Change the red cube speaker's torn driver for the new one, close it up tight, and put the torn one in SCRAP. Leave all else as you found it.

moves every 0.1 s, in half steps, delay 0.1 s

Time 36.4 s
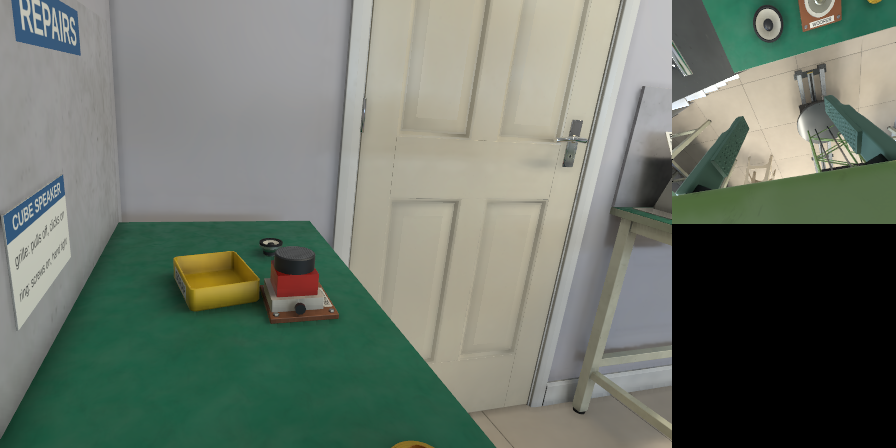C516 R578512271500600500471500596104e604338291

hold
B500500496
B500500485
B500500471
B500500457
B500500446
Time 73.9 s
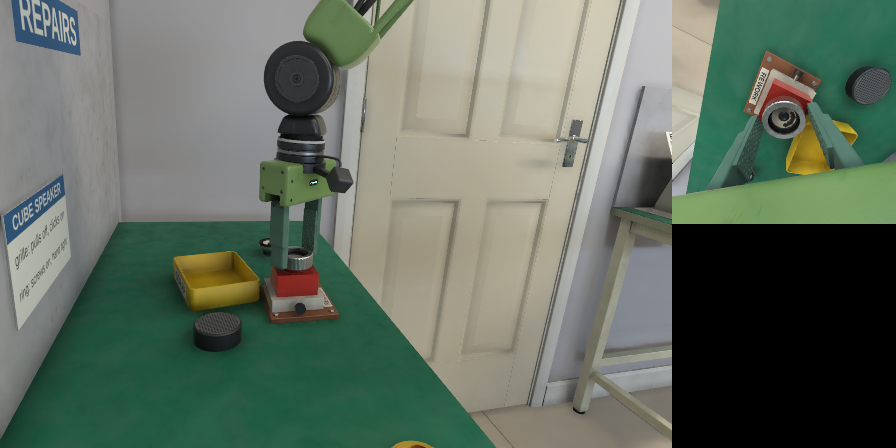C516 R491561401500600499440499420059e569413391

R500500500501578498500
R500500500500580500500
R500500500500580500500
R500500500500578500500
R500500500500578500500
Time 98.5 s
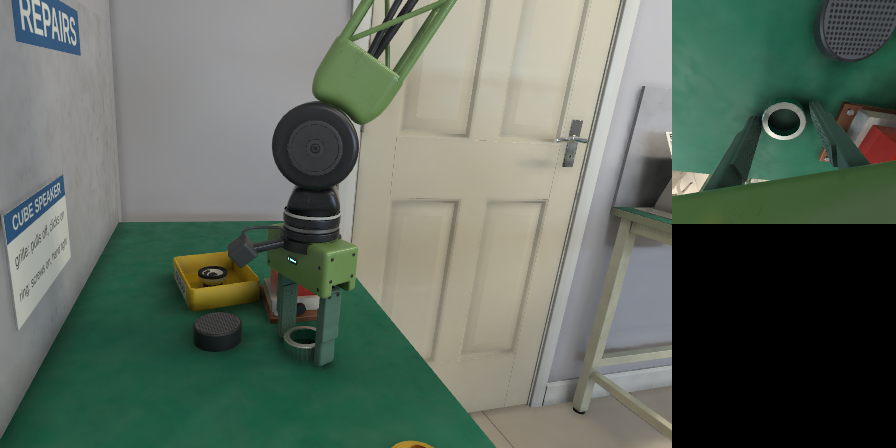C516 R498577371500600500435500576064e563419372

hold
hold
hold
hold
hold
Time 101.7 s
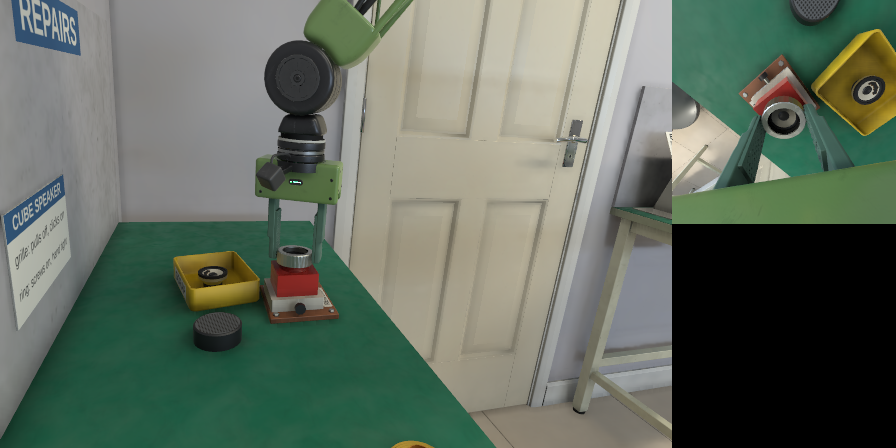C516 R491561401500600500401500513050e569413391

hold
hold
R500504500500534500500
R500504500500568500500
R500504500502578501500
R500504500500578500500
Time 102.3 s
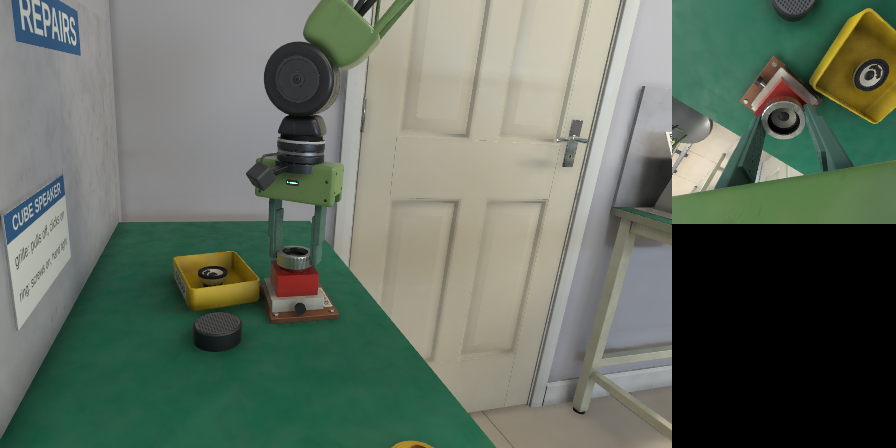C516 R492561401500600500407500537049e569413391

R500504500500580500500
R500504500502580501500
R500504500500580500500
R499504502500582500500
R499504502502584501500
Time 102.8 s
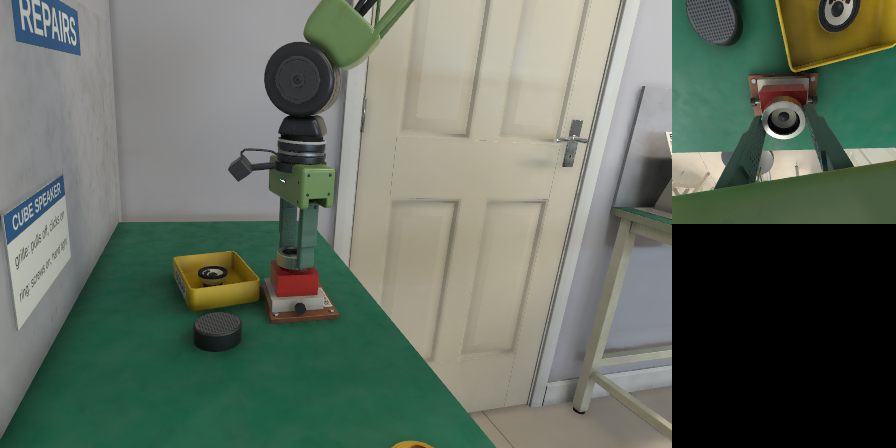C516 R492561401500600500458500591049e569413391

R499504502500584500500
R499504502500582500500
R499504502502582501500
R499504502500582500500
R499504502500582500500
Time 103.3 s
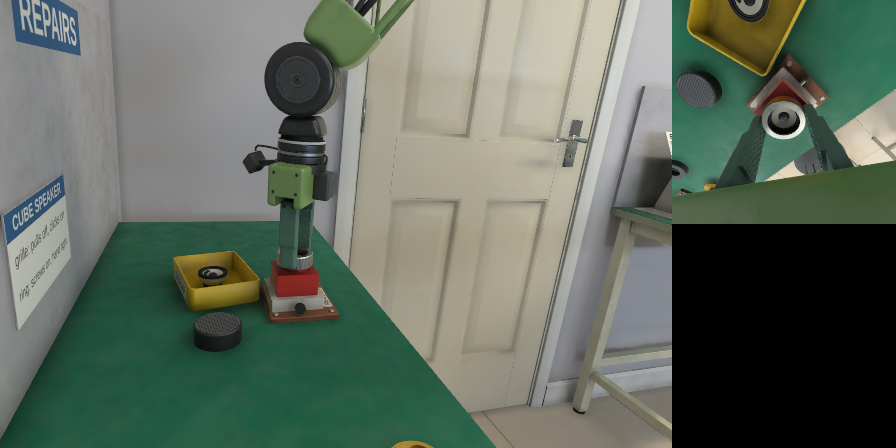C516 R492561400500600500534500594049e569413390

R499504502502580501500
R499504502502580501500
R500504503500580500500
R499504504500582500500
R499504504500582500500
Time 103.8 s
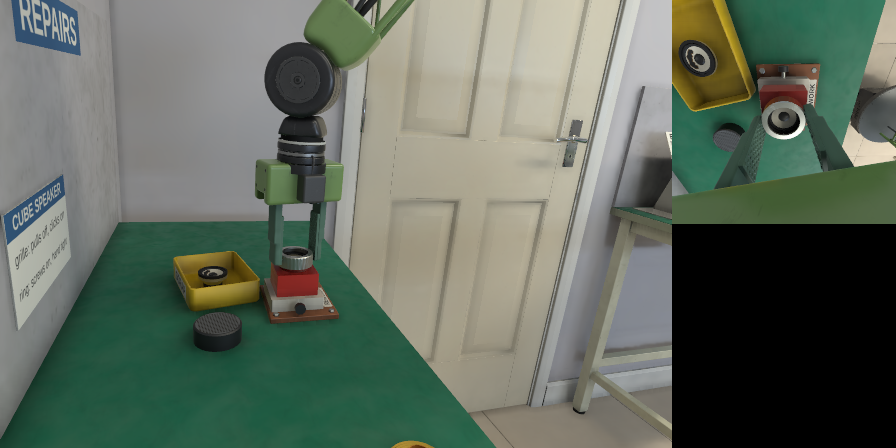C516 R492562400500600500590500544049e569413390

R500504503500580500500
R500504503500580500500
R500504503500582500500
R500504503500582500500
R500504503500582500500
